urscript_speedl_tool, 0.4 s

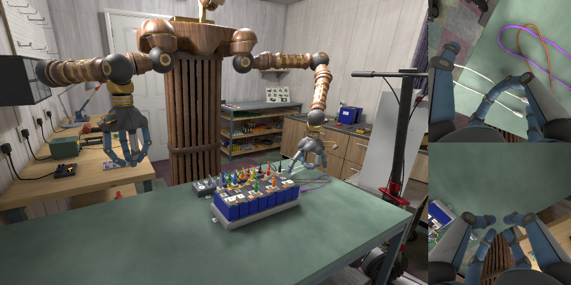R -274 280 631, 0 100 0, -61 0 79, 30, tips 0 -25 179, 25 0 179, 0 25 179, -24 0 179. L 515 502 1027, 0 100 0, 28 0 -96, 0, tips 0 6 164, 115 0 177, 0 -9 164, -116 0 177. Base. Camera 529, 0 33 94, 100 -1 0

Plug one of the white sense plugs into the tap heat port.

speedl(in_tool([0.000, 0.000, 0.000, 0.00, 0.00, 0.00]), a=5) # right
rq_move(215) # right
set_thumb([0.000, 0.000, 0.000]) # right
set_index([0.000, 0.000, 0.000]) # right
set_middle([0.000, 0.000, 0.000]) # right
set_ring([0.000, 0.000, 0.000]) # right
speedl(in_tool([0.017, 0.000, 0.036, 0.00, 0.00, 0.00]), a=5) # left
rq_move(255) # left
set_thumb([0.000, 0.000, 0.000]) # left
set_index([0.000, 0.000, 0.000]) # left
set_middle([0.000, 0.000, 0.000]) # left
set_ring([0.000, 0.000, 0.000]) # left
set_base([0.000, 0.000, 0.000])
